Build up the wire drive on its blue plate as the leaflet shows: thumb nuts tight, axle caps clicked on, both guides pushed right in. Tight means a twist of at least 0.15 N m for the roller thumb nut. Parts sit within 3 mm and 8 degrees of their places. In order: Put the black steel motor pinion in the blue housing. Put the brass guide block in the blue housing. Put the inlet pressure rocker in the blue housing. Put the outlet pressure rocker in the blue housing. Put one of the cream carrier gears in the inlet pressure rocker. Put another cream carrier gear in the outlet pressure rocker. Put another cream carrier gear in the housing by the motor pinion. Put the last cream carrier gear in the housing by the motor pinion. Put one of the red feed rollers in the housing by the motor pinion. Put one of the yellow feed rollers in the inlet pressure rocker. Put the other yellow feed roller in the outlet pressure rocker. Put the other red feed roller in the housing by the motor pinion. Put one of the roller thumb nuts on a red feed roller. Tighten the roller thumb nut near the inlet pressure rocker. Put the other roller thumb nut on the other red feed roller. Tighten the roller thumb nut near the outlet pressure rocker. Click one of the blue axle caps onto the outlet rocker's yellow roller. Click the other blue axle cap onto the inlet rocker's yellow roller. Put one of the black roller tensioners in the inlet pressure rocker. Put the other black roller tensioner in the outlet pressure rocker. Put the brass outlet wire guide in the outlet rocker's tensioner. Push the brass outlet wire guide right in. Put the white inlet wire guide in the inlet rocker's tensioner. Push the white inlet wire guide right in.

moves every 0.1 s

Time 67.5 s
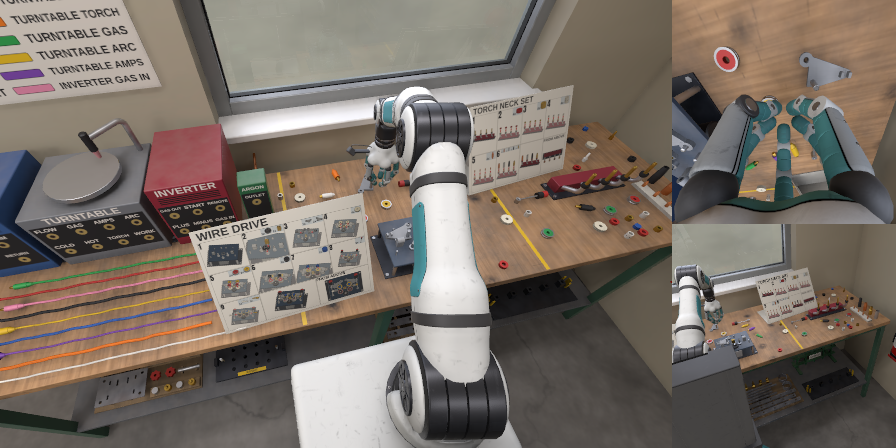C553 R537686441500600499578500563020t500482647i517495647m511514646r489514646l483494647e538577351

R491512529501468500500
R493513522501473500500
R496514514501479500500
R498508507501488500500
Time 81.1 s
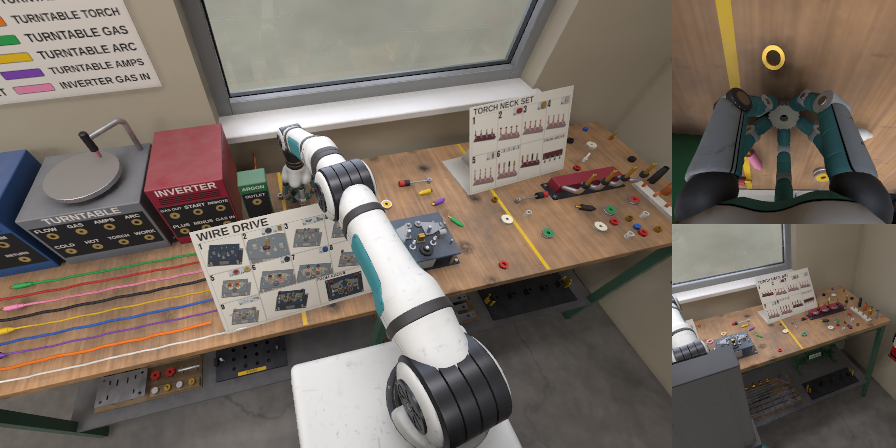C553 R470707441500600501582500443033t500474646i524492646m514520647r486519647l477492647e506607353

Rt500513494i483506491m488484490r512484490l518506490
Ri483505491r511485491
Rr511486491l516506491
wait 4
R502498499
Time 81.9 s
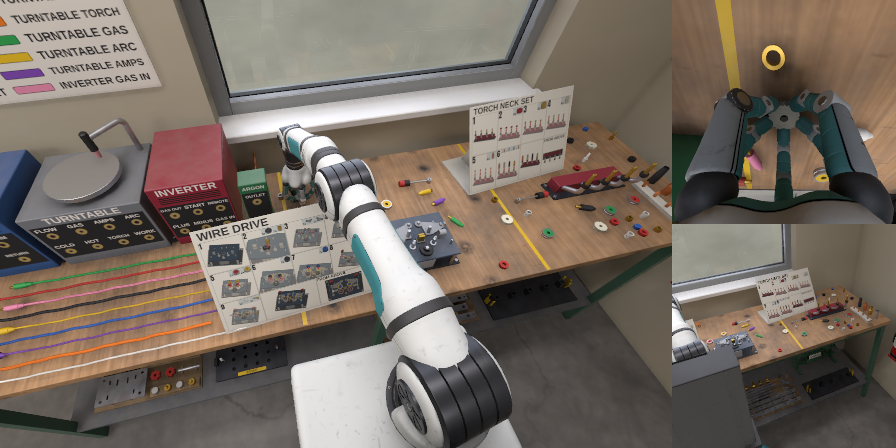C553 R470707441500600501582500443031t500476646i523493646m514519646r486518646l478493646e506607353

hold
hold
hold
R501485498
R503471498
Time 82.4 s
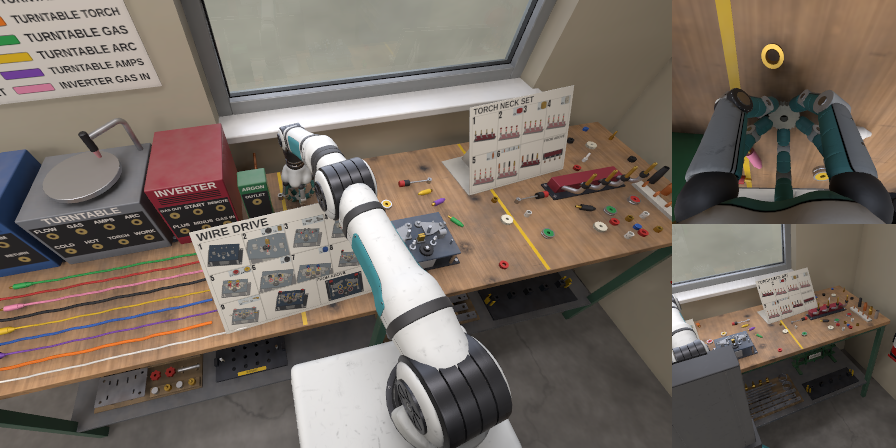C553 R470707441500600500582500443031t500476646i523493646m514519646r486518646l478493646e506604352

R509462494500498500500i483504491r512487491
R518461488499496500500l515507491
R529466481500494500500
R539476475500492500500
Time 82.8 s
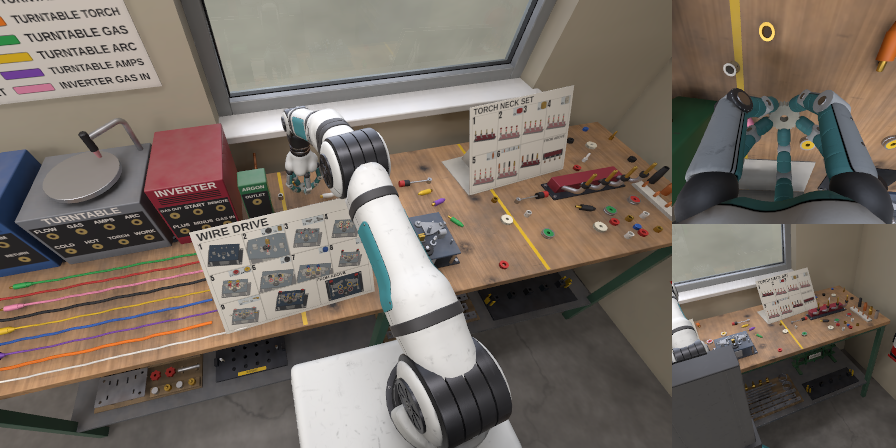C553 R475691438500600501584501446031t500476646i523492646m514519646r487518646l478493646e511584348

R544482472499491500500
R545484471499491500500
R545485471500491500500l515505492
R545486471500491499500
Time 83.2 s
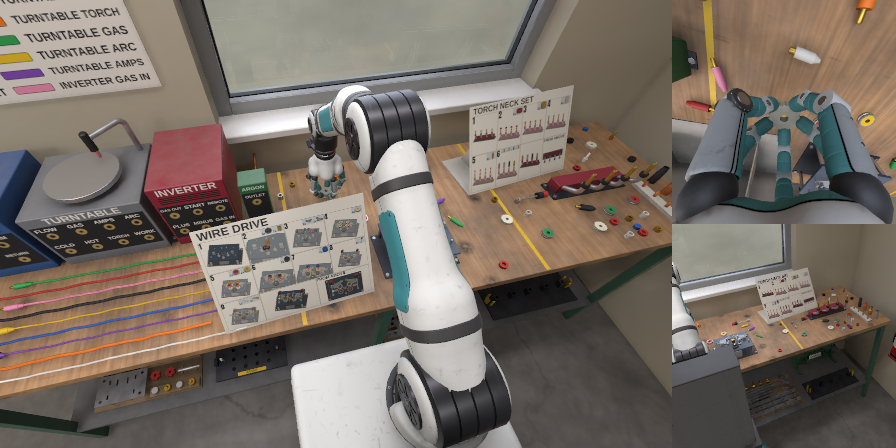C553 R496683424499600501591501460031t500476646i523492646m514519646r487518646l478493646e520564340

R545486471499491499500
R545486472499491500500
R545486472499491500500
R545486471499491499500
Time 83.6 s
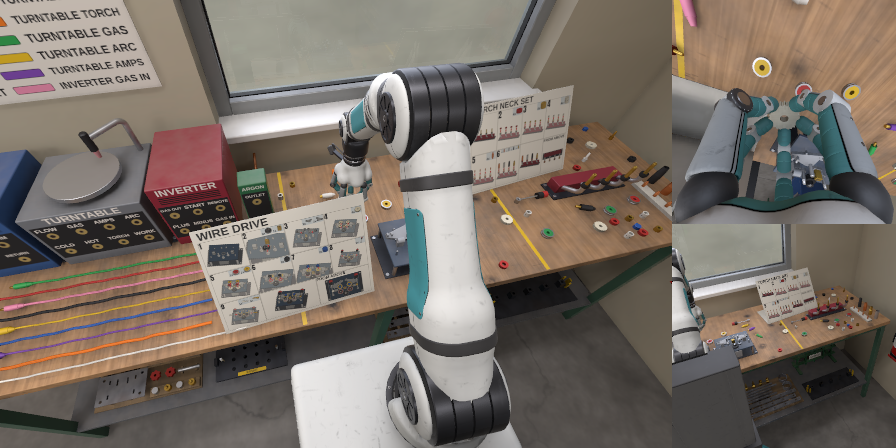C553 R513678413499600501596501471031t500476646i523492646m514519646r487518646l478493646e530551331

R545486471500492499500
R545487472500492500500
R545487471499491500500
R545488471499491499500
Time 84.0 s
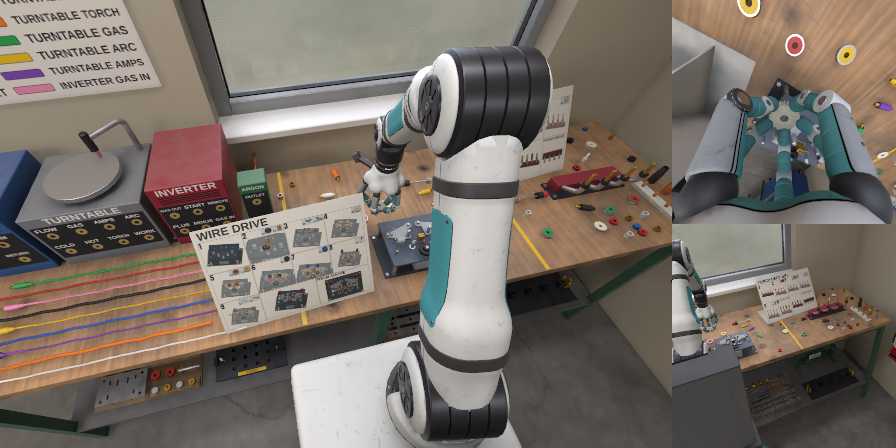C553 R535671399499600501599501486031t500476646i523492646m514519646r487518646l478493646e538542320

R544491472500492499500
R541495473500492500500
R532503479499493500500
R521509487499495499500
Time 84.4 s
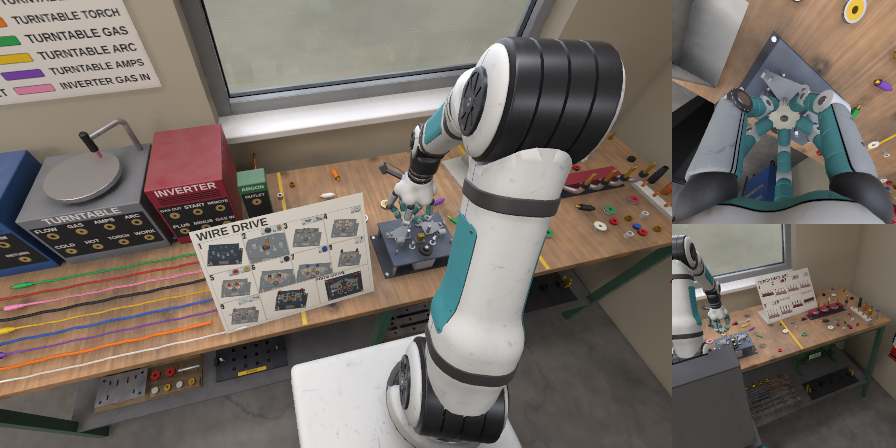C553 R551669388499600501600501497031t500476646i523492646m514519646r487518646l478493646e544538313

R510507494
hold
hold
hold
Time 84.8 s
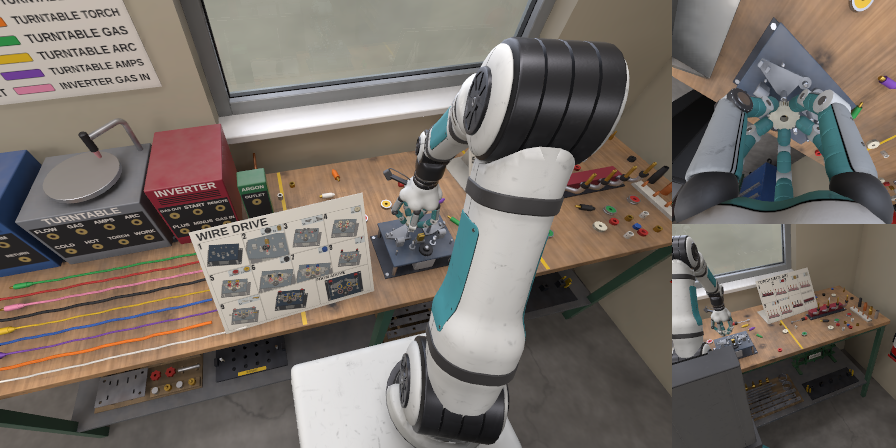C553 R555672386500600500600500500031t500476646i523492646m514519646r487518646l478493646e545538313

Rt500512494i483505491m487486490r511486491l514505493
hold
hold
R500500500
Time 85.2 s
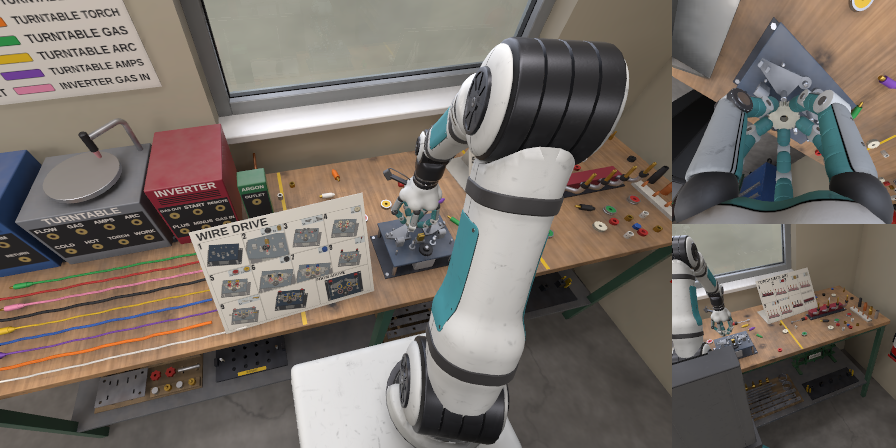C553 R555672386500600500600500500031t500476646i523492646m514519646r486518646l478493646e545538313

hold
hold
hold
R500507499
R500515499
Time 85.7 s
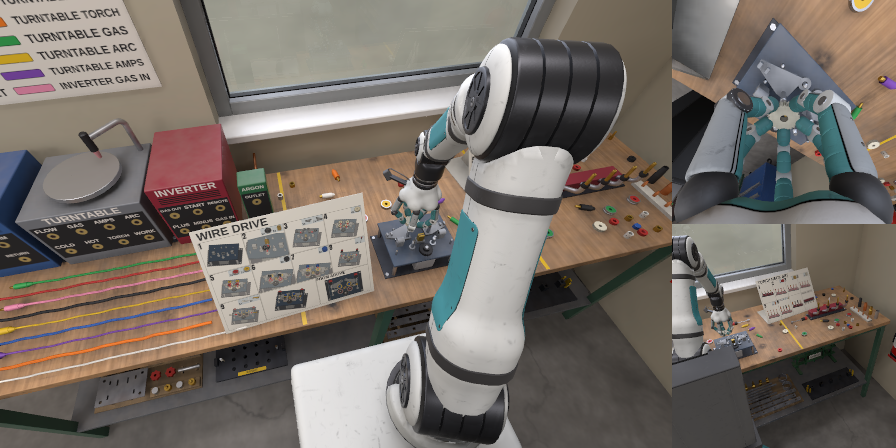C553 R555672386500600500600500500031t500476646i523492646m514519646r486518646l478493646e545539314

R500516499
R500513499
R500507498
R501502499
